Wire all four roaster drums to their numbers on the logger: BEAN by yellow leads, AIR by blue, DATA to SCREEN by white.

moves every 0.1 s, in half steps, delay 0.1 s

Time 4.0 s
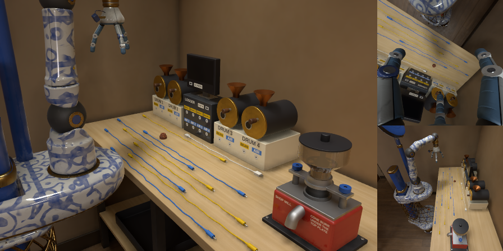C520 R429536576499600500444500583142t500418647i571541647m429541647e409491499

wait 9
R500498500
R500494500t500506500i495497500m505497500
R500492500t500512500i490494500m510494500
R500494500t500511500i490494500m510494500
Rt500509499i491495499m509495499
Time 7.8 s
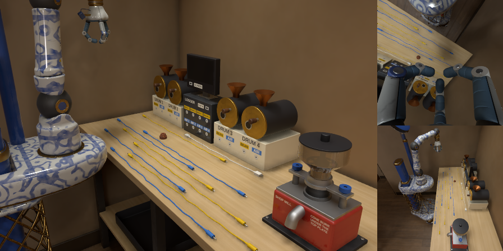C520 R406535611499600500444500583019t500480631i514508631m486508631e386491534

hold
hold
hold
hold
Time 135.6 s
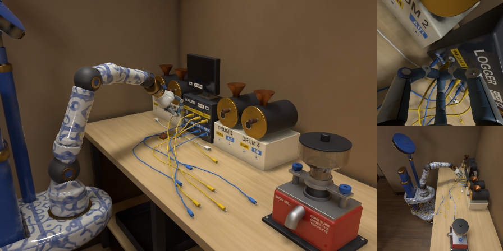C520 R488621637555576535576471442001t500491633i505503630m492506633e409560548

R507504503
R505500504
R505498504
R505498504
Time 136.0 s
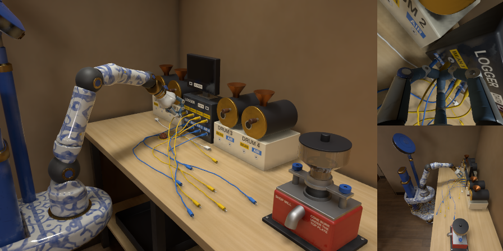C520 R489622637555576535576471442001t500491633i505503630m492506633e410560548

Rt500507496i495497497m508493493
Rt500508495i494497496m509493492
Rt500506496i496498498m508494494
hold
hold
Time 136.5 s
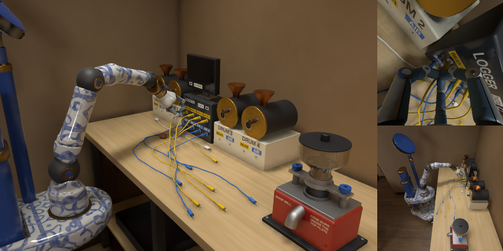C520 R490622638555576535576471442001t500491633i505503630m492507633e411560549

R503498503t500509494i492496495m511492491
R508498506t500510493i491495493m513490489
R510500506t500511492i490494492m514490488
R512502507t500513490i488493490m516489485
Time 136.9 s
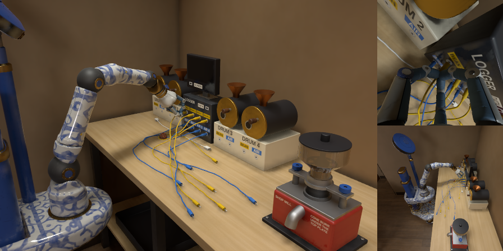C520 R490622638555576535576471442001t500491633i505503630m492506634e411561549

R514502508t500514490i487492489m517488484
R514500508t500514489i486492488m518488483
hold
R511502505
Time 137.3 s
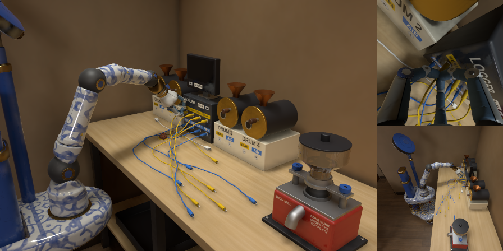C520 R491622639555576535576471442001t500491633i504503630m492506634e412561550

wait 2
R504502500
R497502497i487492489
R497502497t500509493i492495493m513491488
Rt500499497i502501499m502497495
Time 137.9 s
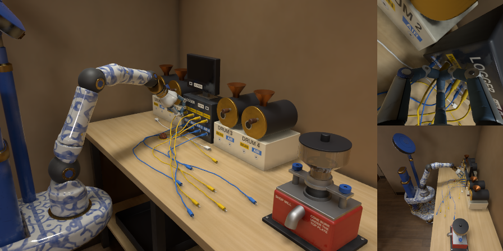C520 R491622639555576535576471442000t500491633i505503630m492506634e412561550

Rt500493499i509505502m493502498
Rt500492500i511507503m492503499
Rt500493501i508505503m491504501
Rm496502501
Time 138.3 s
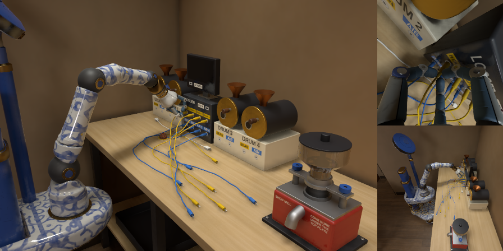C520 R491622639555576535576471442015t500484632i513507632m487508632e412561550

Rt500499500
hold
Rm501499500
Rt500501500
R499498497
R493494495t500497500i503502500m498502500
R483486489500496500500t500494500i505503500m495503500
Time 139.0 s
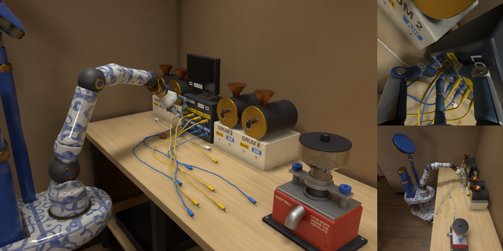C520 R491622638555576535576471442019t500483633i515509633m485509632e411561550

R470478483500490500500t500495500
R458472476498478499500
R450472473498466499500
R438474472497454501500
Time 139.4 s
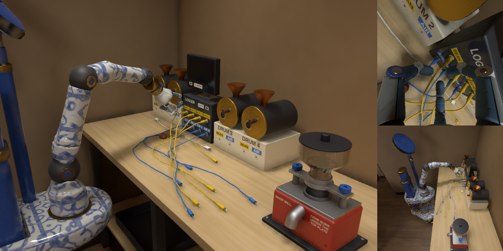C520 R485618635553575539581471449029t500477633i519511633m481511632e406558544

R428480475496446500500
R422490485496444498500
R420502500496442498500
R429514525496442500500
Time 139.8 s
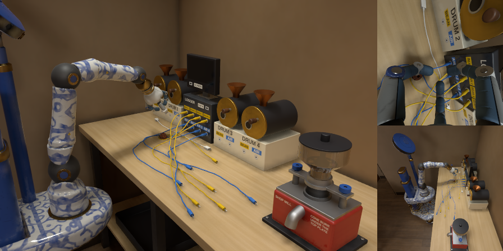C520 R467613631534576556594468487030t500477633i520511633m480511633e395554535

R444522548497442503500
R466524568497442503500e582516523
R487522575496446500500
R500518569497454501500
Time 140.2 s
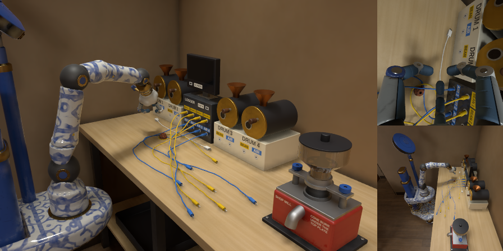C520 R456618642508578562591468527030t500477633i520511633m480512633e401555536

R503516566497460501500
R508520575500476500500
R510528586500490500500
R508536585
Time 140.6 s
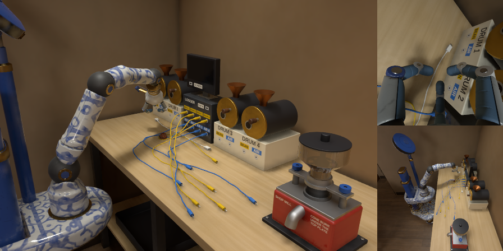C520 R457621656493579561582469548030t500477633i520511633m480512633e421564547

R508542577
R504544560
R501542546
R501536530
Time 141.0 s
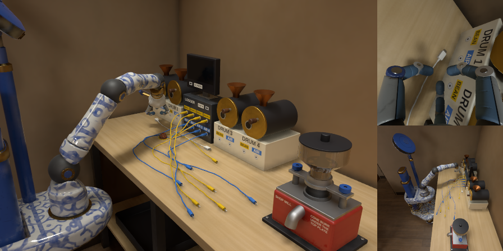C520 R458632673492579560581470550030t500477633i520511633m480512633e428574561

R499530517
R501518509
hold
R499500502
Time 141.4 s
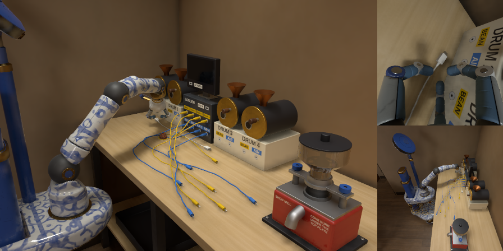C520 R458637677493579561581469550030t500477633i520511633m480512633e430577565

R500500500
hold
hold
hold
R497510512500496500500t500506500i496497500m504498500
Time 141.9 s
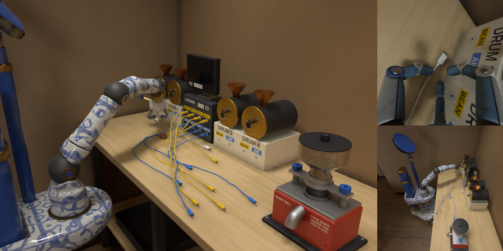C520 R458637677493579561581469549030t500477633i520511633m480512633e430577565

R496522524500492500500
R497528529500490500500t500505500i496497500m504498500
R496528524502492501500t500499500i499500500m501500500
R497526518502496501500t500501499i496498498m503498498
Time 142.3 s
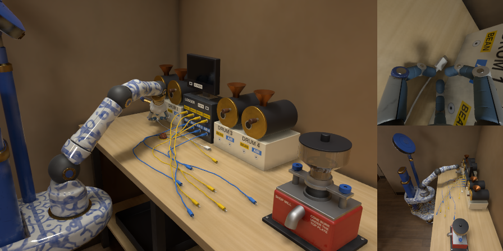C520 R457642682489579560578469554020t500483633i516509633m484510633e432582569

R498522510500498500500t500501500i498499500m502499500
R500514504t500504500i496498500m504497500
R501508503t500504501i496498501m503498501
R502506501t500504500i496498500m504498500
